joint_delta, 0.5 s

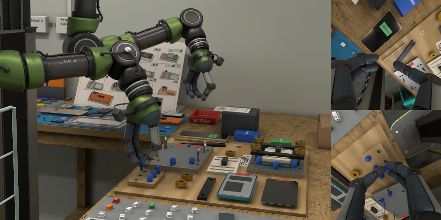R joints -43 -22 117 -38 -81 -109, 321 -91 57, 0 0 -100, -89 45 -1, 3, tips 0 -10 146, 12 9 147, -12 11 147. L joints 36 -12 121 41 -100 108, 366 340 130, 0 0 -100, 68 -73 0, 28, tips 0 23 129, 12 -22 130, -12 -22 130. Torso joints 731. Base. Camera 669 -1224 411, -25 95 -20, 97 26 3

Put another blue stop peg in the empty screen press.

R392581444568593319497t500505498i500496499m500496499 L500500500500500500501t500500500i500500500m500500500 B500500500
